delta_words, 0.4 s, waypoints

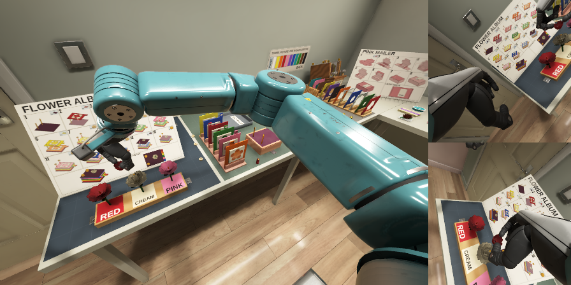R -239 299 264, 5 100 -2, -88 5 47, 10, tips 17 28 106, 18 63 108, 6 44 71. L -469 258 99, 0 100 0, 25 0 -97, 24, tips 16 -19 106, 17 -74 108, 6 -43 74. Base. Head -28 40. Camera 460, 0 64 77, 100 0 0

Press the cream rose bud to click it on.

R left 62 down 29 near 26 ccw 4 close 1t500501500i500498499m500500501 L left 1 down 1 tipaway 0 open 1t500500500i500500500m500500500 B500500500
